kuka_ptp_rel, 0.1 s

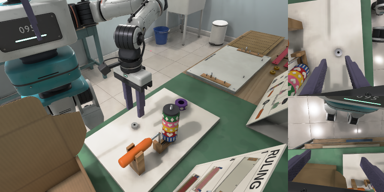R joints 141 22 -93 98 -40 98 -100, 301 -49 380, 0 0 -100, 0 100 0, 128. L joints 105 45 -105 100 100 -83 155, 472 215 115, 1 -2 -100, -98 -20 0, 48. Torso joints 344. Base. Camera 889 10 549, -67 39 -63, 54 84 -5

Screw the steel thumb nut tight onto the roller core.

R: PTP_REL {A1 0.00, A2 0.04, A3 0.00, A4 0.05, A5 0.00, A6 -0.01, A7 0.01}
L: PTP_REL {A1 -1.57, A2 -0.58, A3 -0.60, A4 0.08, A5 -1.41, A6 1.18, A7 0.93}
